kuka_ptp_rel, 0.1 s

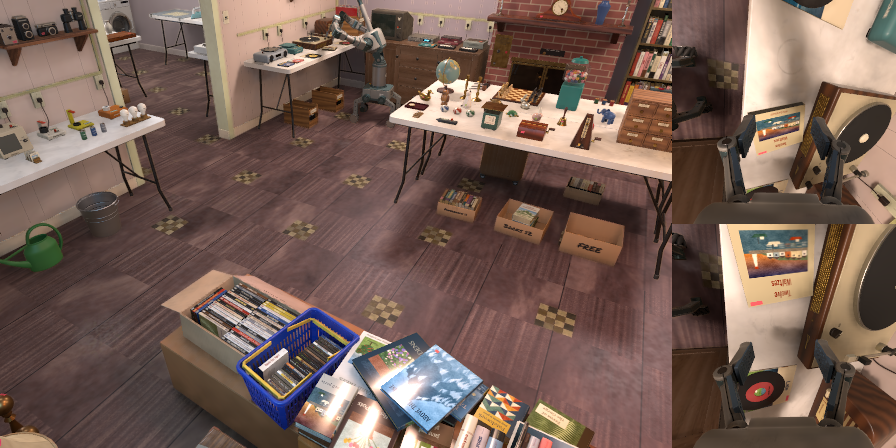R joints 131 25 -67 104 -91 111 167, 549 -69 572, 35 0 -94, 94 1 35, 76. L joints 146 40 -86 109 -80 97 161, 547 144 570, 36 0 -93, 93 1 36, 71. Torso joints 66. Base. Camera -1307 5059 1637, 28 -78 -56, -94 -34 0

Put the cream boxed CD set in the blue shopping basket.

R: PTP_REL {A1 0.63, A2 0.48, A3 -3.52, A4 -0.46, A5 0.42, A6 -3.15, A7 -1.21}
R: GRIP(45.0)
L: PTP_REL {A1 -1.37, A2 -0.48, A3 -0.92, A4 0.26, A5 -1.40, A6 -1.17, A7 1.18}
L: GRIP(40.0)
